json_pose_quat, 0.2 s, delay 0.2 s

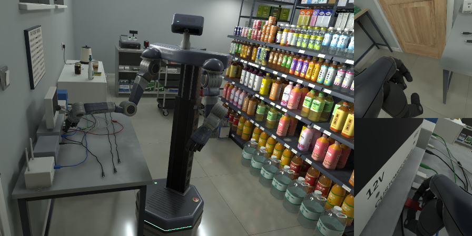R 488 -534 32, 22 -29 -93, -72 -70 4, 6, tips 18 32 106, 18 62 109, 7 45 62, -10 44 55, -22 42 51. L 438 270 155, 0 -34 -94, -100 0 0, 14, tips 17 -27 107, 17 -68 108, 6 -44 74, -10 -40 66, -22 -39 59. Base. Camera 1469 667 752, -84 -39 -37, -46 88 10
{"right": {"position": [0.488, -0.534, 0.032], "rotation": [0.091, 0.907, -0.379, 0.159], "gripper": 0.006, "thumb": [0.018, 0.032, 0.106], "index": [0.018, 0.062, 0.109], "middle": [0.007, 0.045, 0.062], "ring": [-0.010, 0.044, 0.055], "little": [-0.022, 0.042, 0.051]}, "left": {"position": [0.438, 0.270, 0.155], "rotation": [0.123, 0.696, -0.697, 0.124], "gripper": 0.014, "thumb": [0.017, -0.027, 0.107], "index": [0.017, -0.068, 0.108], "middle": [0.006, -0.044, 0.074], "ring": [-0.010, -0.040, 0.066], "little": [-0.022, -0.039, 0.059]}, "base": [0.000, 0.000, 0.000]}

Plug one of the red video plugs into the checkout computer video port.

{"right": {"position": [0.492, -0.535, 0.032], "rotation": [0.091, 0.908, -0.377, 0.161], "gripper": 0.014, "thumb": [0.019, 0.026, 0.108], "index": [0.016, 0.067, 0.109], "ring": [-0.010, 0.043, 0.055], "little": [-0.021, 0.041, 0.051]}, "left": {"position": [0.440, 0.269, 0.155], "rotation": [0.123, 0.696, -0.697, 0.123], "thumb": [0.017, -0.026, 0.107], "middle": [0.006, -0.044, 0.075], "little": [-0.021, -0.039, 0.059]}}
